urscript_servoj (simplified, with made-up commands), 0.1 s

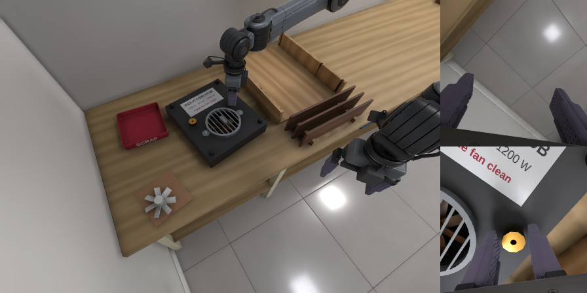R joints -20 -12 32 109 -6 -86 -137, 254 -381 74, 0 0 -100, -95 -32 0, 36. L joints 14 -8 -28 83 -2 -99 31, 463 7 162, 0 0 -100, 0 100 0, 94. Torso joints 639. Base. Camera 764 -181 628, -46 -23 -85, -43 90 -1
right: servoj([-0.3422, -0.2172, 0.5541, 1.9074, -0.1040, -1.5075, -2.3831])
right: rq_move(158)
left: servoj([0.2468, -0.1408, -0.4874, 1.4446, -0.0364, -1.7284, 0.5418])
left: rq_move(0)
set_torso([0.639])
set_base([0.000, 0.000, 0.0000])

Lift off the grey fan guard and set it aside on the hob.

right: servoj([-0.3438, -0.2205, 0.5490, 1.9359, -0.0807, -1.5330, -2.3460])
set_base([0.000, 0.000, -0.0004])
